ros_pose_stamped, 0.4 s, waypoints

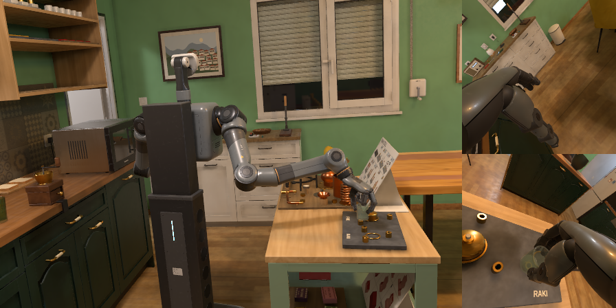R -18 -758 891, 1 1 -100, -28 -96 -1, 37, tips 17 20 123, 26 73 124, 6 73 125, -14 43 57. L 520 346 1056, 1 0 -100, -100 9 -1, 96, tips 17 13 122, 29 -106 123, 6 -107 125, -18 -107 121. Base. Camera -1669 -895 1464, 91 37 -20, 36 -93 -8
right_pose: {position: {x: -0.0182, y: -0.7579, z: 0.8911}, orientation: {x: -0.990, y: 0.141, z: -0.004, w: 0.005}}
right_gripper: {position: 0.0368}
right_thumb: {thumb_x: 0.0171, thumb_y: 0.0196, thumb_z: 0.1231}
right_index: {index_x: 0.0259, index_y: 0.0733, index_z: 0.1245}
right_middle: {middle_x: 0.0056, middle_y: 0.0725, middle_z: 0.1245}
right_ring: {ring_x: -0.0135, ring_y: 0.0426, ring_z: 0.0566}
left_pose: {position: {x: 0.5200, y: 0.3459, z: 1.0558}, orientation: {x: -0.674, y: 0.739, z: -0.003, w: 0.001}}
left_gripper: {position: 0.0960}
left_thumb: {thumb_x: 0.0169, thumb_y: 0.0126, thumb_z: 0.1220}
left_index: {index_x: 0.0291, index_y: -0.1060, index_z: 0.1235}
left_middle: {middle_x: 0.0056, middle_y: -0.1069, middle_z: 0.1246}
left_ring: {ring_x: -0.0180, ring_y: -0.1070, ring_z: 0.1210}
base: {forward: 0.0000, left: 0.0000, turn_left: 0.000}

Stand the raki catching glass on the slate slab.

right_pose: {position: {x: -0.0737, y: -0.7984, z: 0.8654}, orientation: {x: -0.980, y: 0.198, z: -0.004, w: 0.003}}
right_gripper: {position: 0.0220}
right_thumb: {thumb_x: 0.0188, thumb_y: 0.0373, thumb_z: 0.1194}
right_index: {index_x: 0.0249, index_y: 0.0635, index_z: 0.1225}
right_middle: {middle_x: 0.0056, middle_y: 0.0638, middle_z: 0.1218}
right_ring: {ring_x: -0.0134, ring_y: 0.0423, ring_z: 0.0569}
left_pose: {position: {x: 0.5201, y: 0.3461, z: 1.0552}, orientation: {x: -0.674, y: 0.739, z: -0.003, w: 0.001}}
base: {forward: -0.0001, left: 0.0000, turn_left: -0.001}
